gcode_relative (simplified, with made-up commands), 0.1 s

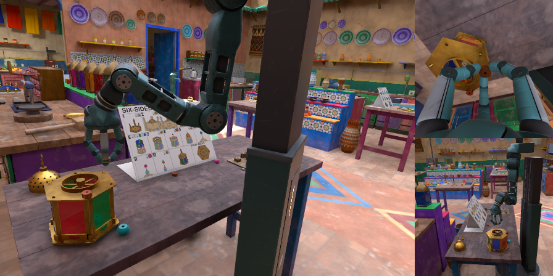R 318 225 188, -1 0 -100, -93 -37 1, 19, tips 0 -16 152, 17 10 152, -15 8 152. Base. Camera -250 672 466, 45 -85 -29, -87 -48 6

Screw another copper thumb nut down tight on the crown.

G91 G1 X1.6 Y-0.1 Z-4.8 A0.0 B0.1 C0.4 S3.9
